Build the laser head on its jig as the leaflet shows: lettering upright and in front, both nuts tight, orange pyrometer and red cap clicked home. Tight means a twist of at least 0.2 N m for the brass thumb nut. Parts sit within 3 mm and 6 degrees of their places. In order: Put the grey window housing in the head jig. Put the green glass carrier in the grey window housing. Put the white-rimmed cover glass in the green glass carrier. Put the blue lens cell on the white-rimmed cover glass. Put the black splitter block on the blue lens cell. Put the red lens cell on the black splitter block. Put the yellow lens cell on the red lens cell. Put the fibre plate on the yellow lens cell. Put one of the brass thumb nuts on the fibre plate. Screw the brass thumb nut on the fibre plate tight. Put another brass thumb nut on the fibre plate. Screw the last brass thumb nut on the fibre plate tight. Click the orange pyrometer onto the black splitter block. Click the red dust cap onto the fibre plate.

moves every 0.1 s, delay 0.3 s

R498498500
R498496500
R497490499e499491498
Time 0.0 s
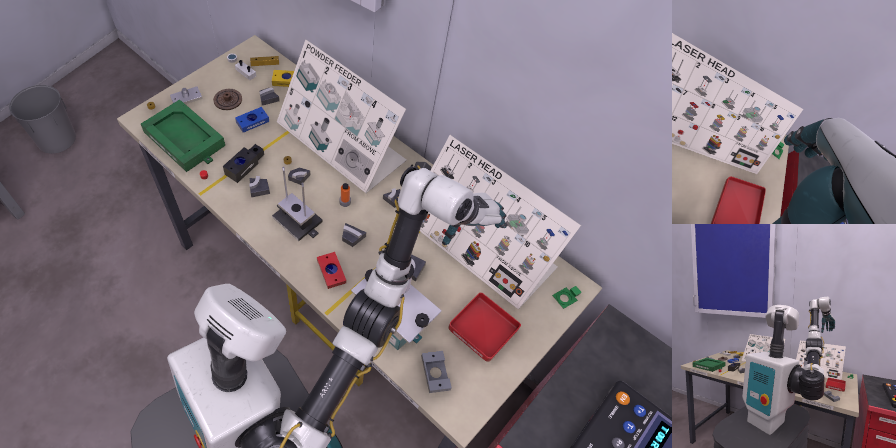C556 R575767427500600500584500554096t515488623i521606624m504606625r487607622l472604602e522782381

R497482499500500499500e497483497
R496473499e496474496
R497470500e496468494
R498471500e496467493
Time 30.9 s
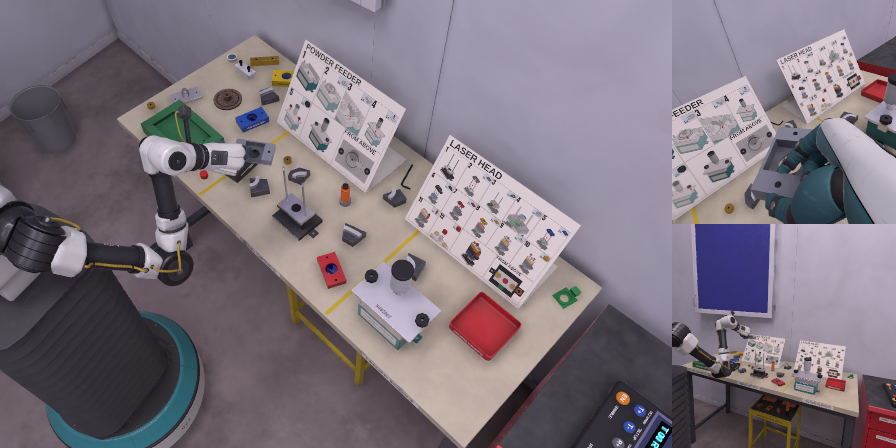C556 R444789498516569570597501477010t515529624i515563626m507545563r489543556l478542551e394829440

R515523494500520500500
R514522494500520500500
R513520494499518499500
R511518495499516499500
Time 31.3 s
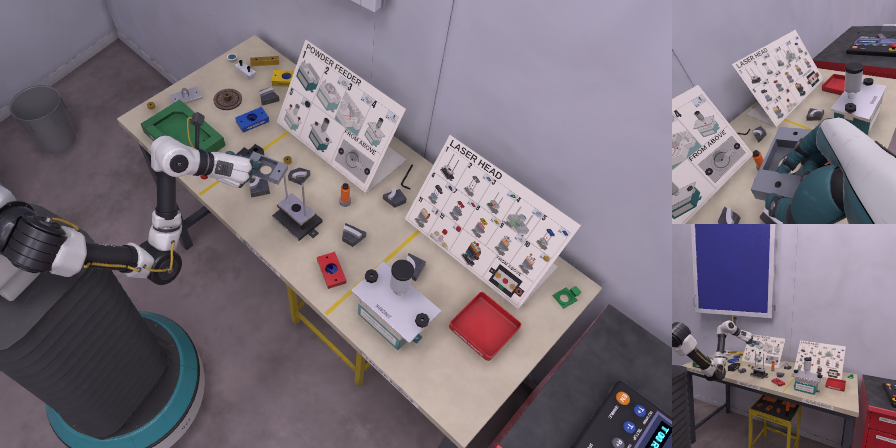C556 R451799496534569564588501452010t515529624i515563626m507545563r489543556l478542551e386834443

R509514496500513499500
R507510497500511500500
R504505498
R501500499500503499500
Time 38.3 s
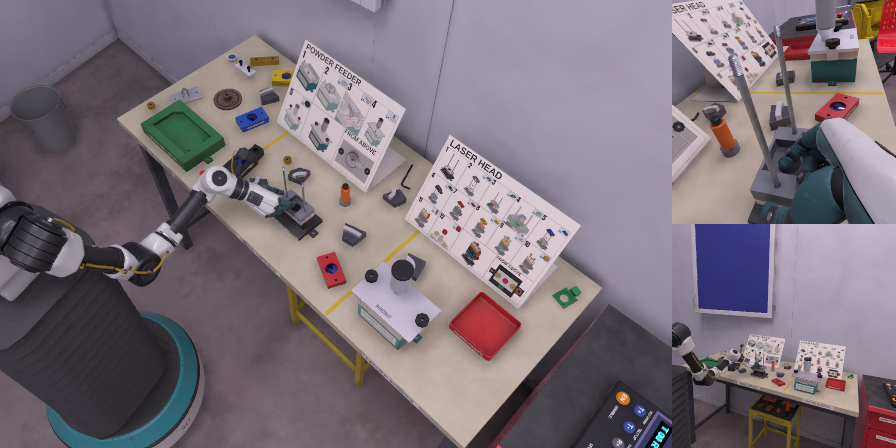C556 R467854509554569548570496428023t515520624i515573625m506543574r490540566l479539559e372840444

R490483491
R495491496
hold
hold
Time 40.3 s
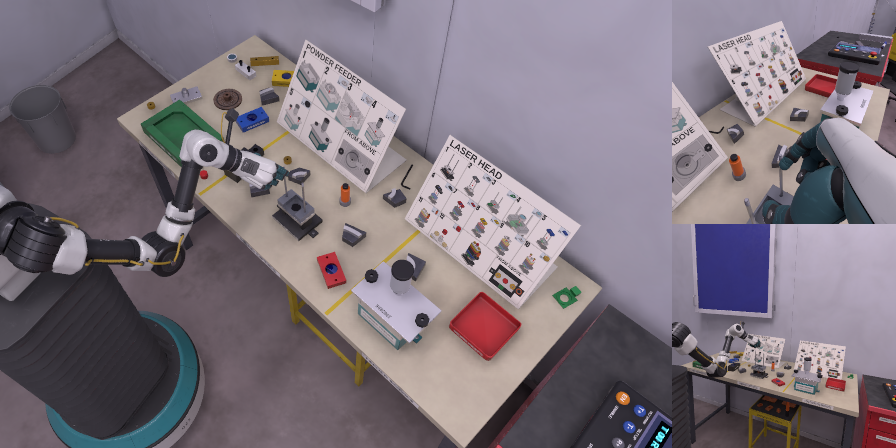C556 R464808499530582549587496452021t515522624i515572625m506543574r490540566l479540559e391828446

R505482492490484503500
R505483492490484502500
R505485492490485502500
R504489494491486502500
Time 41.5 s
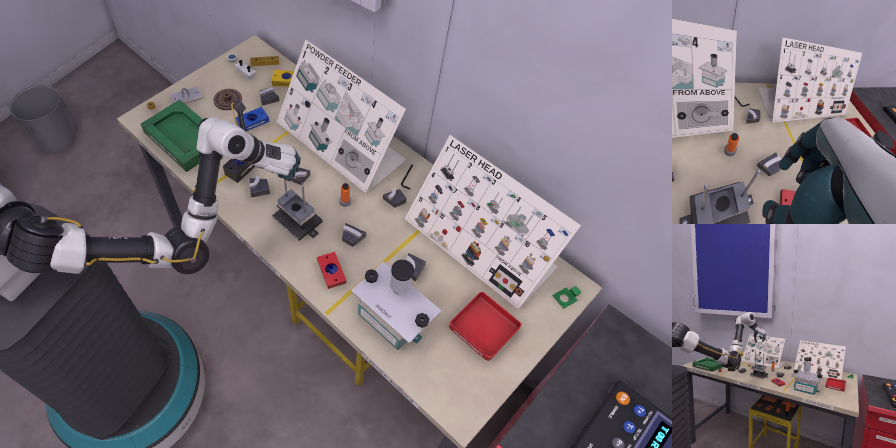C556 R470797491500597523600498507021t515522624i515572625m506543574r490540566l479540559e410812439

B500499500
B499497501
B497493503
B496489504
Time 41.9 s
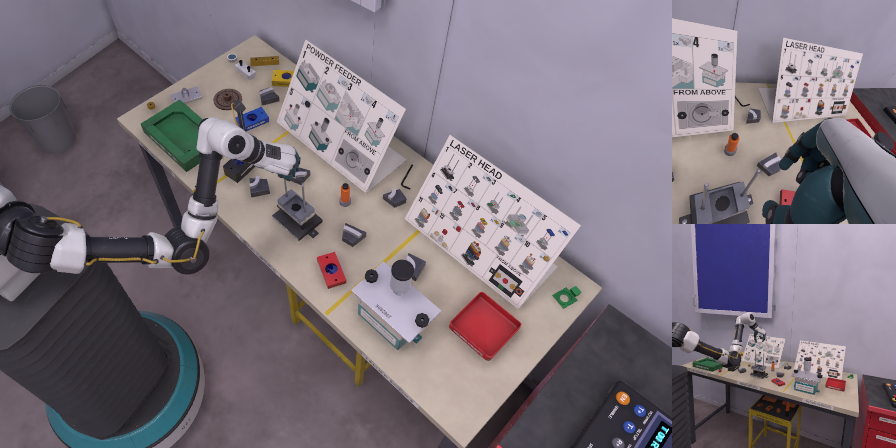C556 R470797491501597523600498507021t515522624i515572625m506543574r490540566l479540559e410812439

B495485505
B494481506
B493478507
B492475508
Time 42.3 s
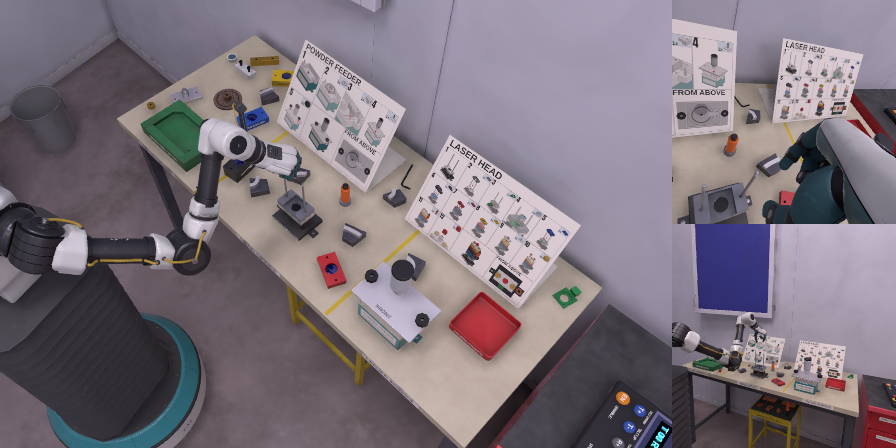C556 R471797490501597523600498507021t515522624i515572625m506543574r490540566l479540559e412812437

B491472510
B490469511
B489466511
B488463512
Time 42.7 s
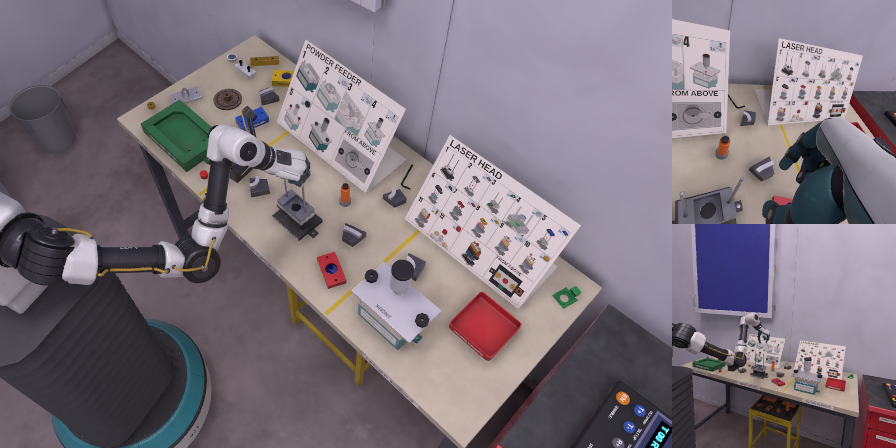C556 R478797485500597523599498510021t515522624i515572625m506543574r490540566l479540559e421812431

B487462513
B487460513
B486458514
B486457514
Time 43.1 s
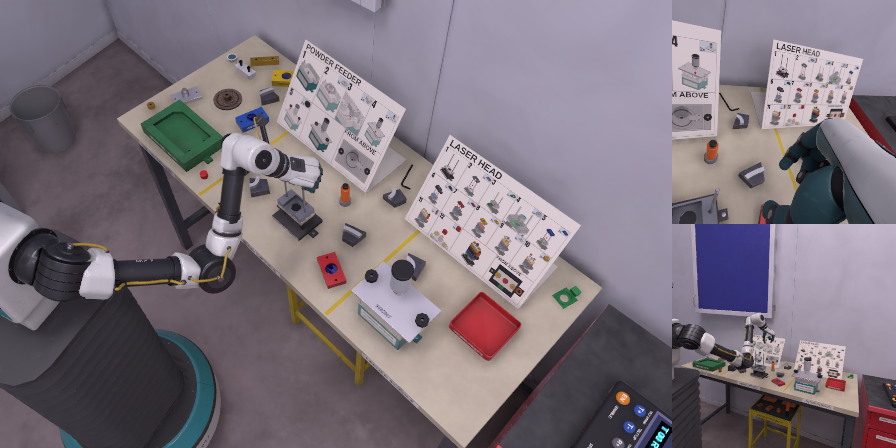C556 R487797480499597523599498513021t515522624i515572625m506543574r490540566l479540559e432812423

B486456514
B486455515
B486455515
B485455515
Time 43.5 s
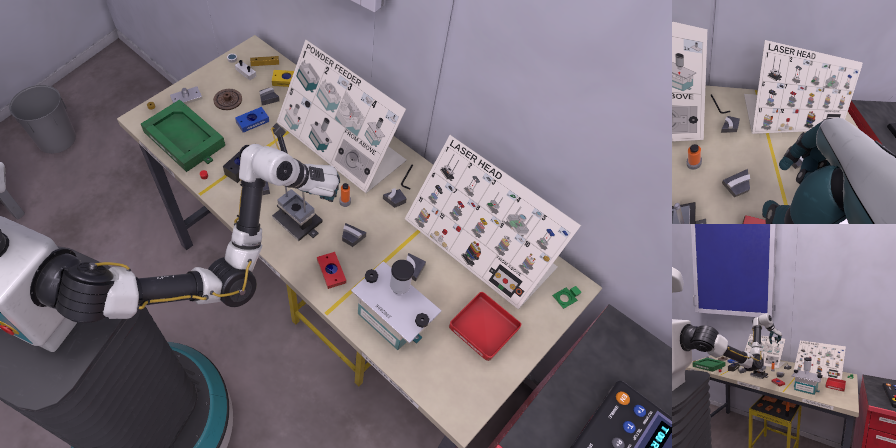C556 R496797474498597523599498517021t515522624i515572625m506543574r490540566l479540559e442812416

B486456515
B486456515
B486457514
B487460513
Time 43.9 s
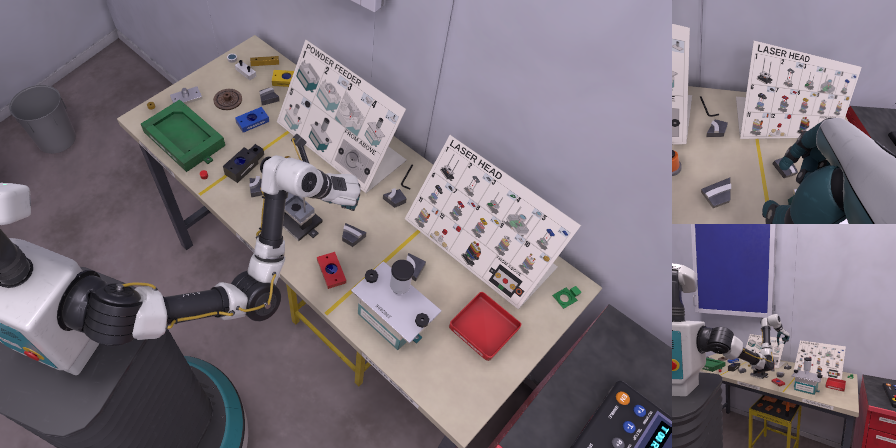C556 R510797466497597523597498522021t515522624i515572625m506543574r490540566l479540559e461812406

B487461513
B488463512
B489465512
B490468511
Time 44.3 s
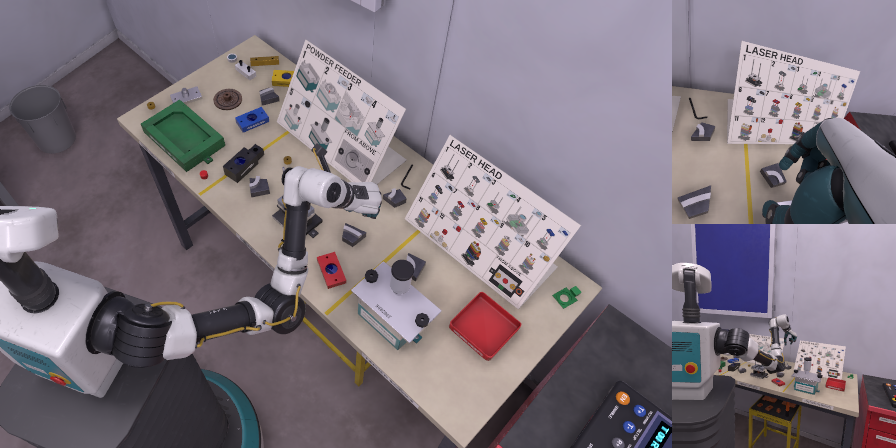C556 R520797462496597523597498526021t515522624i515572625m506543574r490540566l479540559e472812400

B490470510
B491474508
B492477508
B494480507
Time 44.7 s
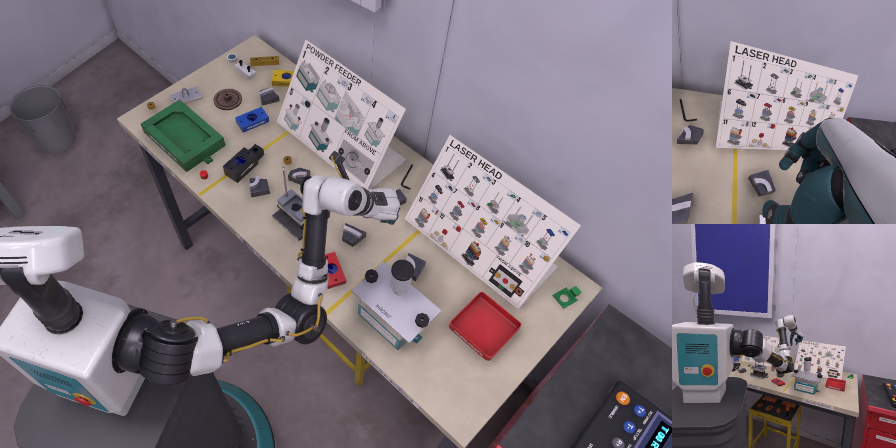C556 R531797457495597523595498530021t515522624i515572625m506543574r490540566l479540559e486812393

B495484505
B496488504
B497491503
B498495502
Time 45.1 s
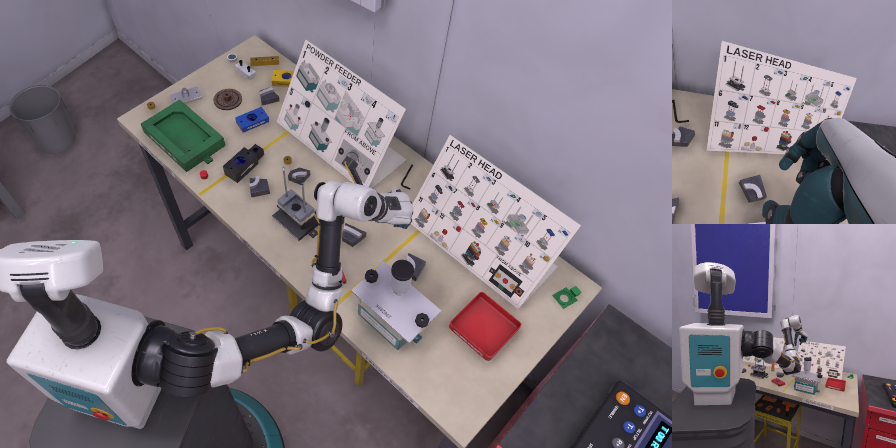C556 R537797455495597523595498532021t515522624i515572625m506543574r490540566l479540559e492812390

hold
B499497501
B498494502
B497490503
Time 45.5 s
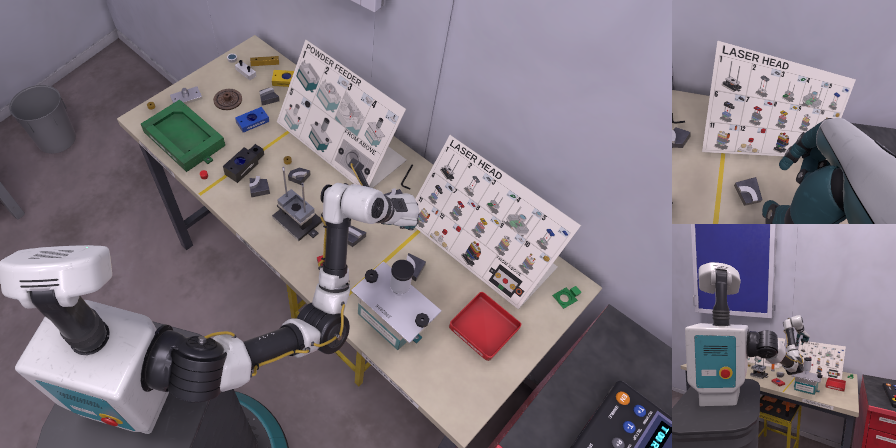C556 R539797454494597523595498533021t515522624i515572625m506543574r490540566l479540559e495812389

B496486504
B494482506
B493479507
B492476508
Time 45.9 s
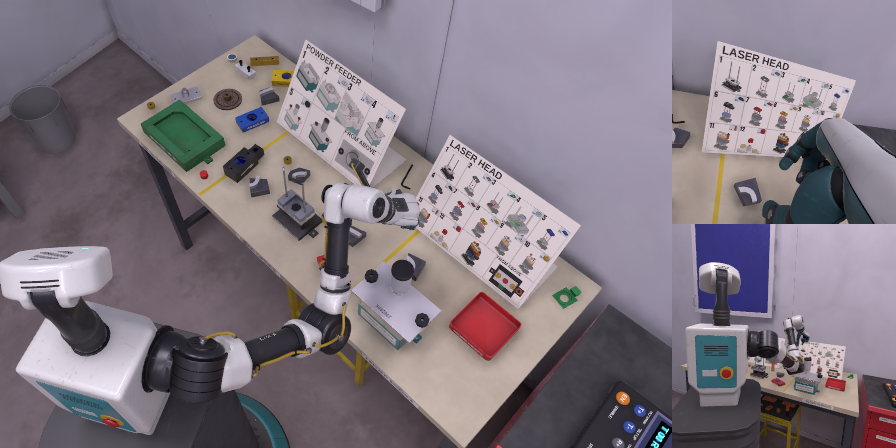C556 R541797453494597522594498533021t515522624i515572625m506543574r490540566l479540559e499812387

B491473509
B490469510
B489467511
B488465512
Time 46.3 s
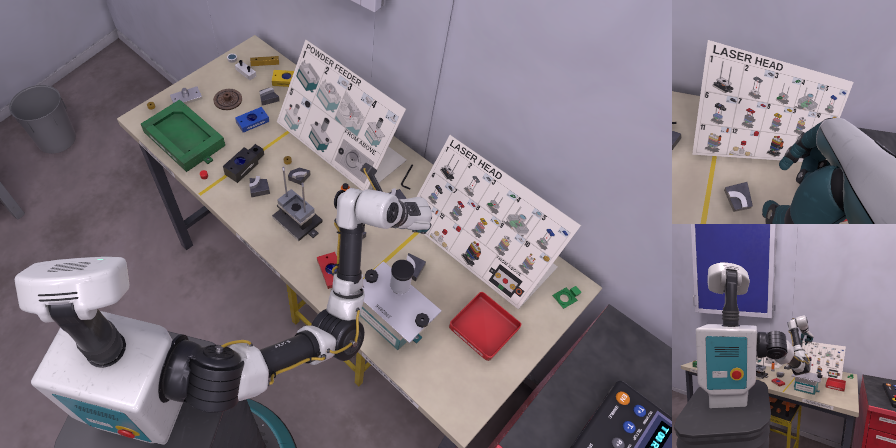C556 R548797451494597522594498535021t515522624i515572625m506543574r490540566l479540559e508812383

B488462513
B488460513
B487458513
B486458514
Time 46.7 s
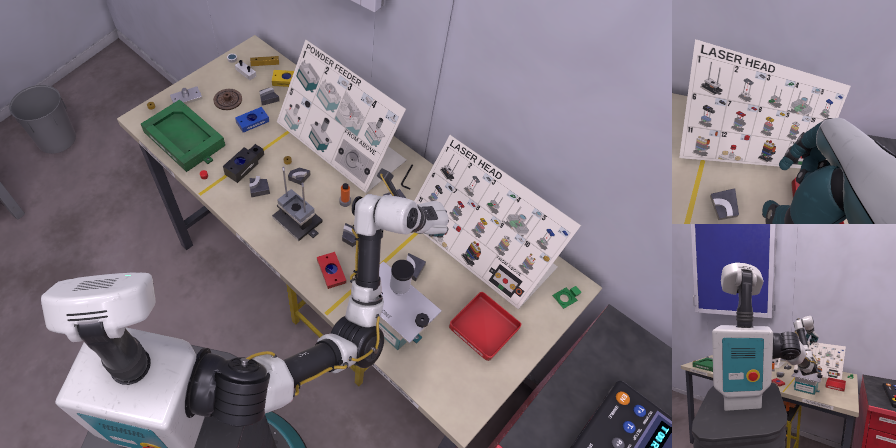C556 R556797448493597522592498538021t515522624i515572625m506543574r490540566l479540559e517812380

B486457515
B486456514
B485454515
B485455515
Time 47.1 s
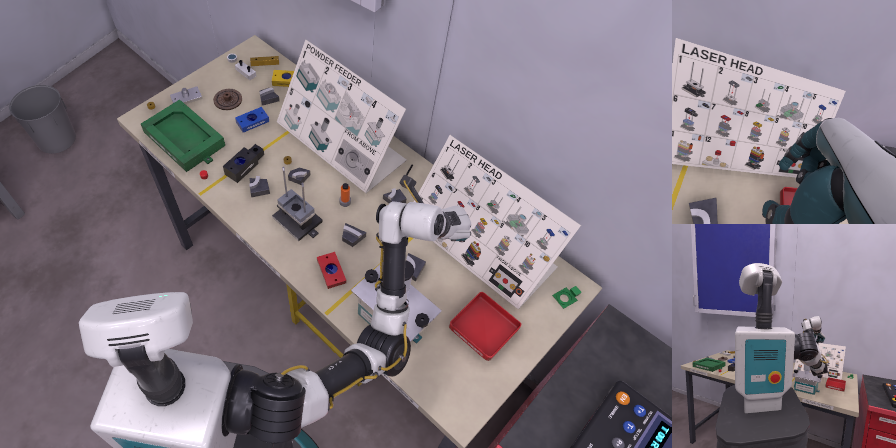C556 R570797444492597522591498542021t515522624i515572625m506543574r490540566l479540559e536812374

B486456515
B486457514
B486457514
B487459514
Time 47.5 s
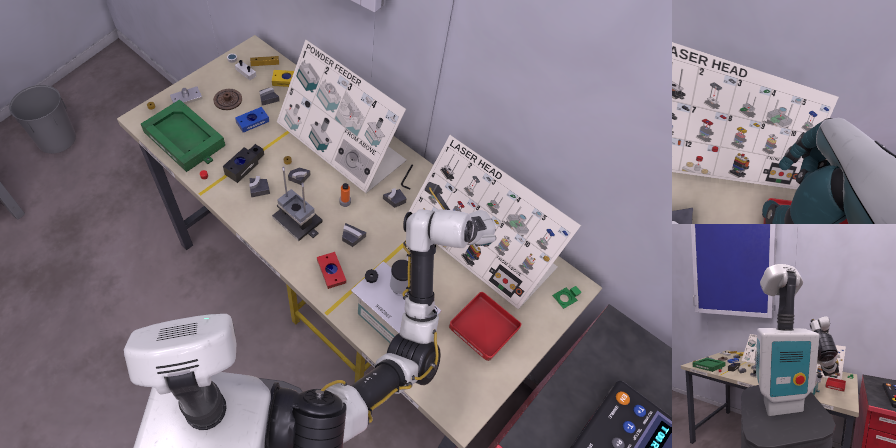C556 R584797441491597521588498547021t515522624i515572625m506543574r490540566l479540559e552812369

B487460513
B488462512
B488464512
B489467511
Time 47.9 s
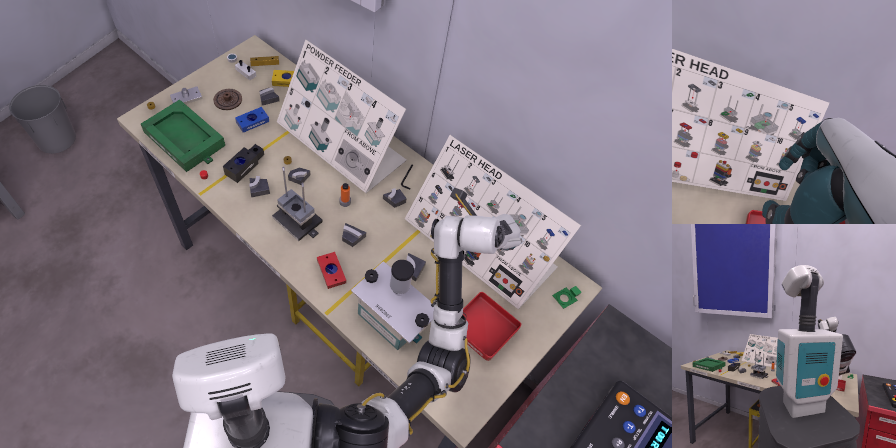C556 R595797439490597521587498550021t515522624i515572625m506543574r490540566l479540559e564812367

B490469510
B491472509
B492475508
B493478507
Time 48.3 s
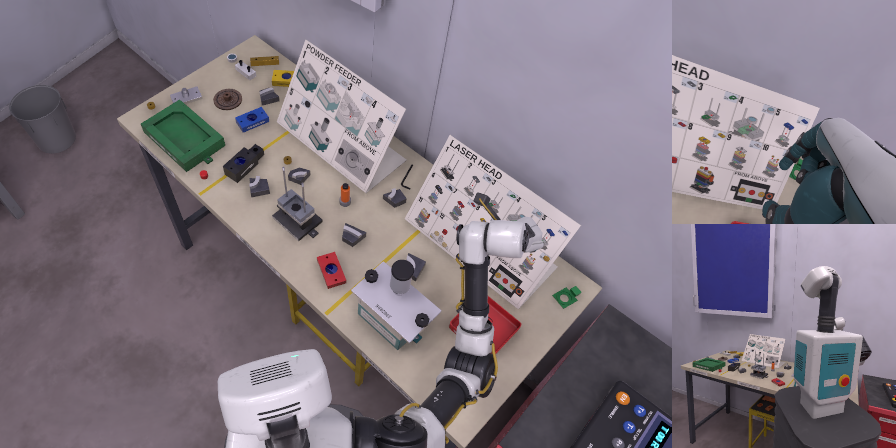C556 R607797437489597521585498553021t515522624i515572625m506543574r490540566l479540559e581812363

B494482506
B495485505
B496489504
B497492503
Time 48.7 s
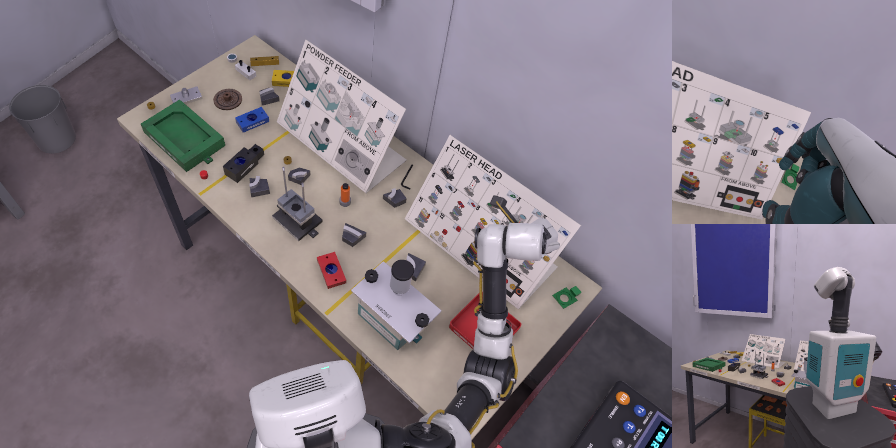C556 R614797436489597521583498555021t515522624i515572625m506543574r490540566l479540559e587812362

hold
hold
hold
R502503498498495498500
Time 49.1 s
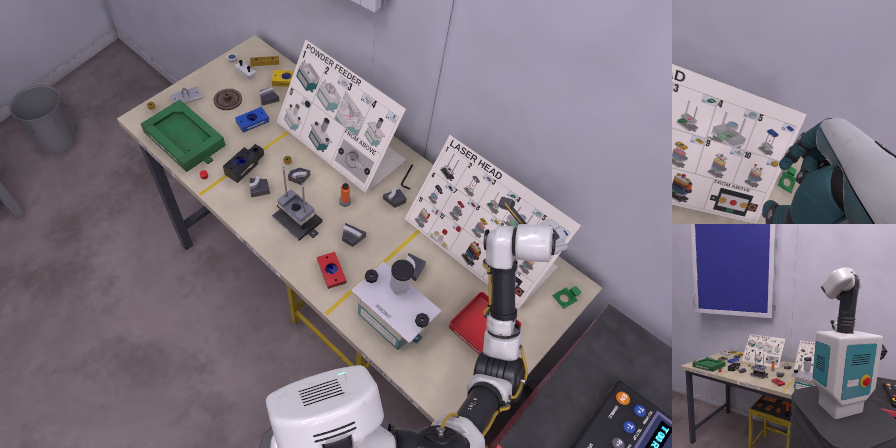C556 R618797436489597520583498556021t515522624i515572625m506543574r490540566l479540559e592812362

R507508496495490497500
R511513494494486495500
R512514493493484495500
R511515493493482494500
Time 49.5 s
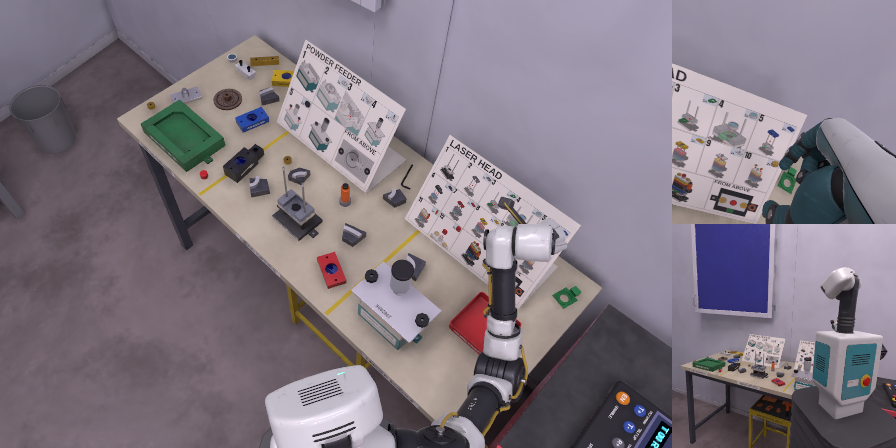C556 R618798436490598518580498560021t515522624i515572625m506543574r490540566l479540559e594812360

R511515493494482493500
R510515494494482492500
R510515493495483492500
R510515493495483492500
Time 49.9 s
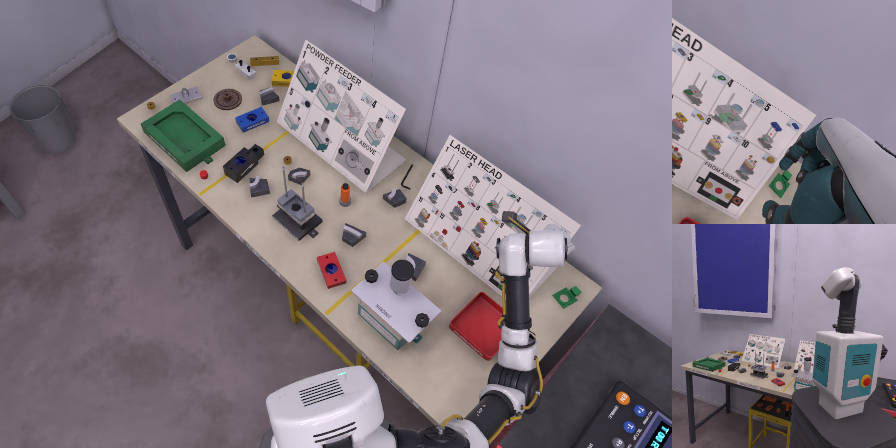C556 R623804433493599508567499574021t515522624i515572625m506543574r490540566l479540559e600812354

R511515493496483492500
R511516493496482491500
R511517493496482491500
R512518494497483490500
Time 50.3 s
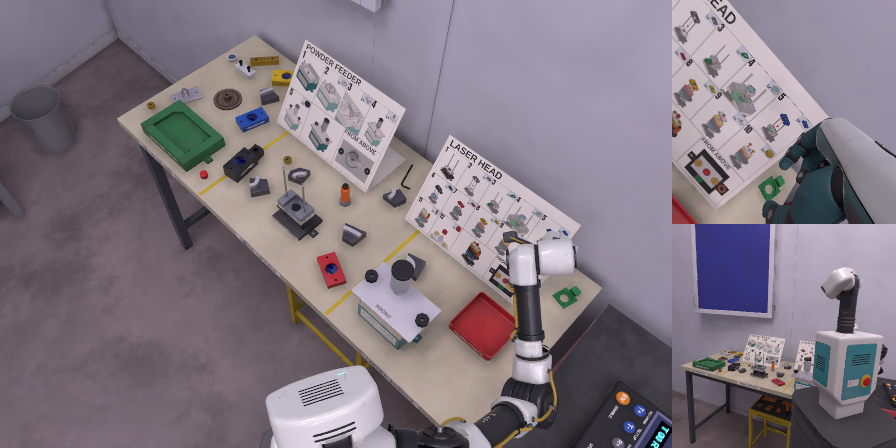C556 R628811430505600499544499590021t515522624i515572625m506543574r490540566l479540559e608811344

R514519496498483490500
R515520498499484489500
R516521499499484488500
R516522499499484488500
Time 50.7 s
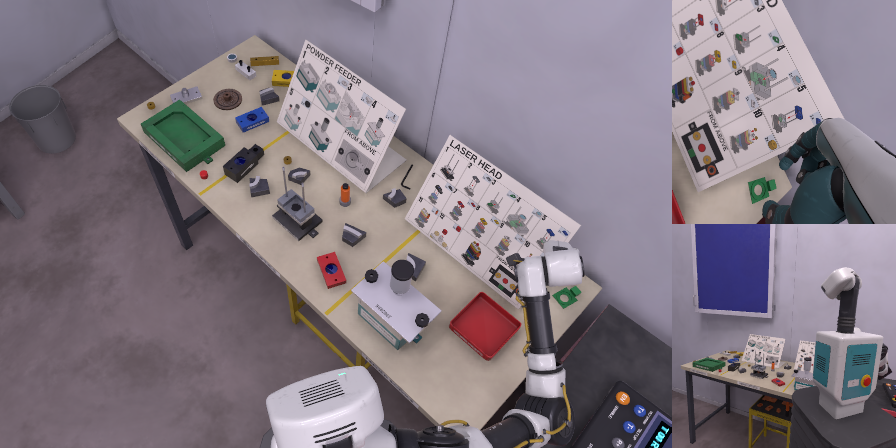C556 R634818428517598496523500597021t515522624i515572625m506543574r490540566l479540559e612811338

R516523499500484488500
R517523499501484488500
R517523498502484488500
R517523498503484488500
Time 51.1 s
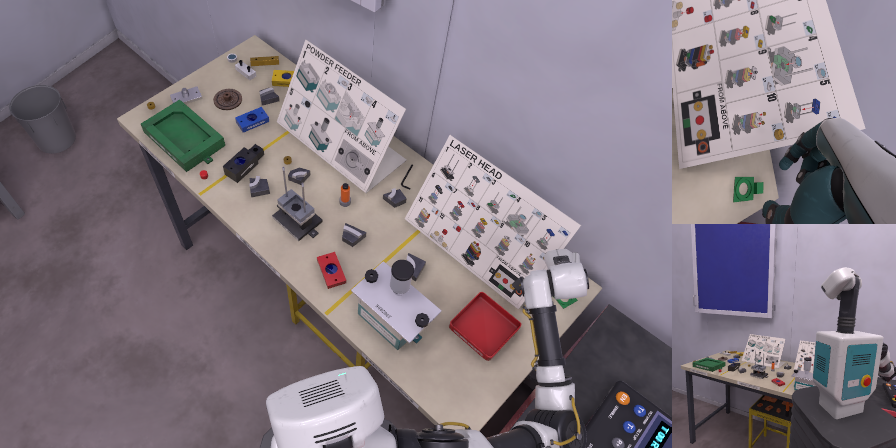C556 R642829428535594501497500600021t515522624i515572625m506543574r490540566l479540559e616810328

R517524500503484488500
R519527505504484488500
R520531511504485489500
R520532516505488490500
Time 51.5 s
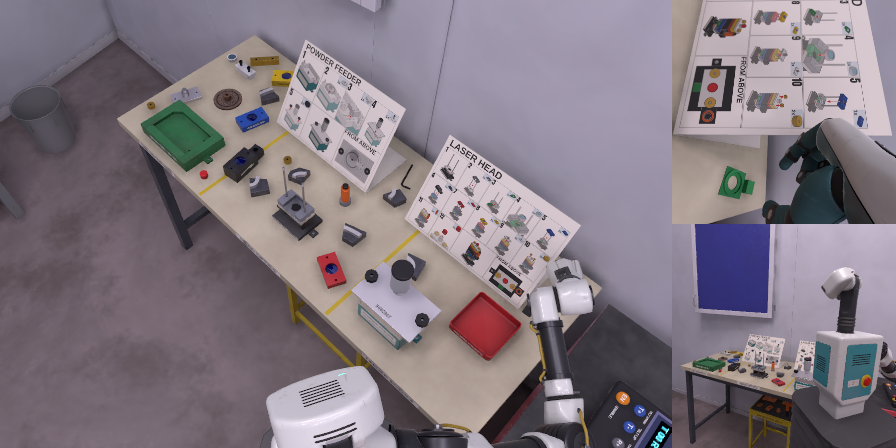C556 R650838428549586513475500597021t515522624i515572625m506543574r490540566l479540559e618809321

R518530518505490491500
R514525516504492492500
R510518513503494494500
R505509507502496496500
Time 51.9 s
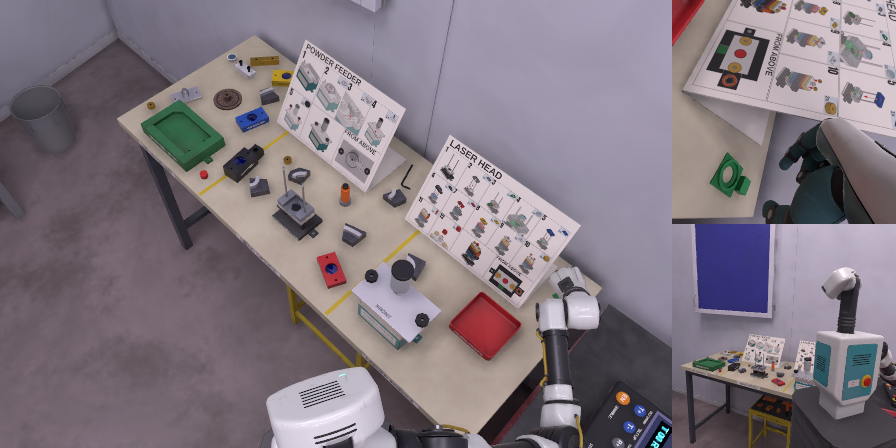C556 R659851434557577528457499590021t515522624i515572625m506543574r490540566l479540559e613816326

hold
hold
hold
hold
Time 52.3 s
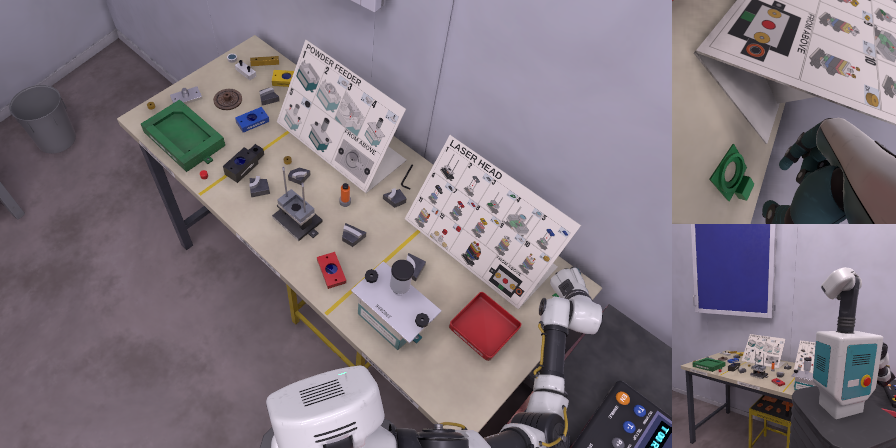C556 R663858439560572535450500586021t515522624i515572625m506543574r490540566l479540559e609818332

R505509504
R512520509500501500500
R514525511
R512522509
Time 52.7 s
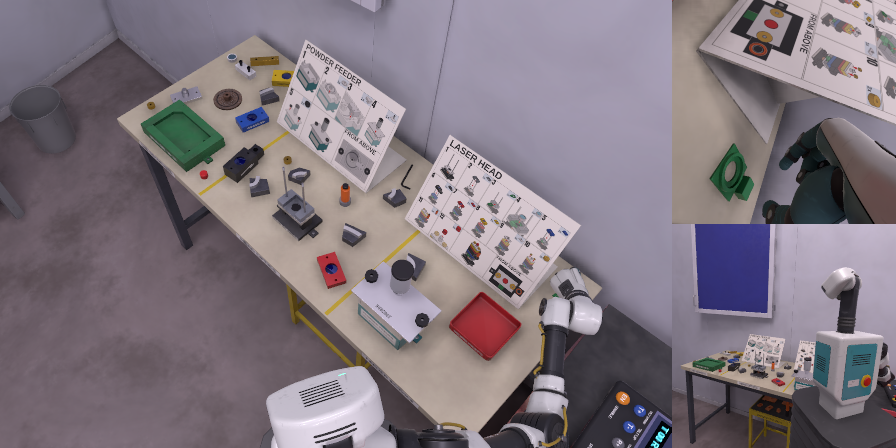C556 R663858438560572535450500586021t515522624i515572625m506543574r490540566l479540559e609818331

R508518506
R505513503
R502506500
hold
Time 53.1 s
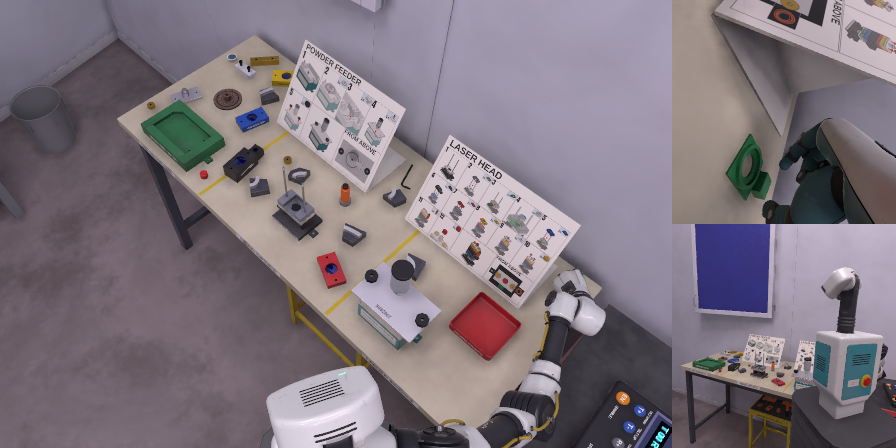C556 R669868443560572535450499587021t515522624i515572625m506543574r490540566l479540559e604815346

hold
hold
hold
hold
